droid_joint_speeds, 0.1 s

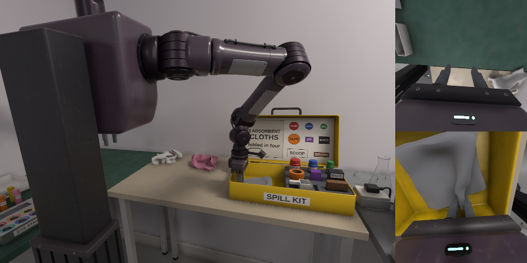R joints 79 71 -119 105 -52 -14 39, 358 -355 31, 0 0 -100, -99 14 0, 13. L joints 104 64 -118 110 -73 0 39, 430 308 182, 0 0 -100, 100 -10 0, 50. Torso joints 821. Base. Camera -461 -422 450, 94 27 -22, 27 -96 -5

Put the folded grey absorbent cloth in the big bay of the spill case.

[0.06, 0.08, 0.04, 0.10, -0.10, -0.01, 0.02, 0.92, 0.00, 0.00, 0.00, 0.00, 0.00, 0.00, 0.00, 0.55, 0.000, 0.000, 0.000, 0.00]
